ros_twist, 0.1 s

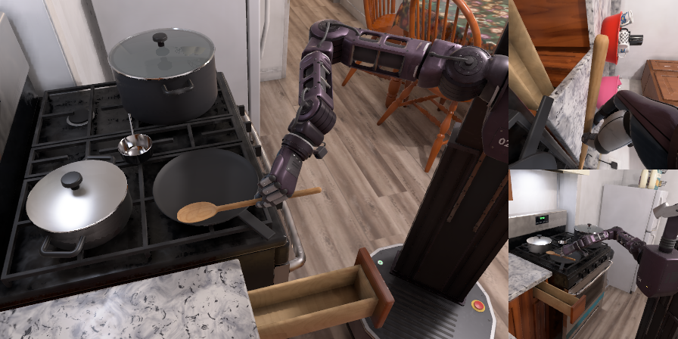R 485 -431 1045, 45 -59 -67, 81 58 3, 0, tips 12 29 104, 14 47 105, 6 38 53, -9 36 47, -18 35 43. Camera 941 -168 1640, -62 -37 -70, -51 86 -1

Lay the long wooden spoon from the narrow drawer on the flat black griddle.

twist: {linear: {x: -0.051, y: -0.233, z: -0.004}, angular: {x: 0.12, y: -0.09, z: -0.22}}
gripper: {position: 0.000}
thumb: {thumb_x: 0.000, thumb_y: -0.009, thumb_z: 0.009}
index: {index_x: 0.003, index_y: 0.021, index_z: 0.009}
middle: {middle_x: 0.000, middle_y: 0.000, middle_z: 0.000}
ring: {ring_x: 0.000, ring_y: 0.000, ring_z: 0.000}
little: {little_x: 0.000, little_y: 0.000, little_z: 0.000}
